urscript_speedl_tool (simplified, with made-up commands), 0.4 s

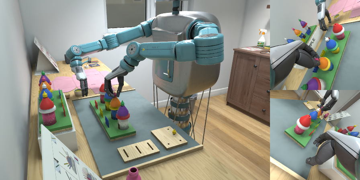R -285 434 1064, 0 100 0, 40 0 -92, 60, tips 15 9 124, 21 84 126, 4 84 125. L -92 368 867, 1 100 0, 99 -1 -11, 5, tips 14 -37 125, 22 -59 126, 4 -56 125. Base. Camera 520, 0 37 93, 100 1 0

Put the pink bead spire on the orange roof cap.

right: speedl(in_tool([0.000, 0.000, 0.000, 0.00, 0.00, 0.00]), a=5)
right: rq_move(95)
right: set_thumb([0.000, 0.000, 0.000])
right: set_index([0.000, 0.000, 0.000])
right: set_middle([0.000, 0.000, 0.000])
left: speedl(in_tool([-0.001, 0.002, 0.005, 0.00, 0.00, 0.00]), a=5)
left: rq_move(255)
left: set_thumb([0.003, -0.002, 0.000])
left: set_index([0.000, 0.003, -0.003])
left: set_middle([0.000, 0.000, 0.000])
set_base([0.000, 0.000, 0.000])
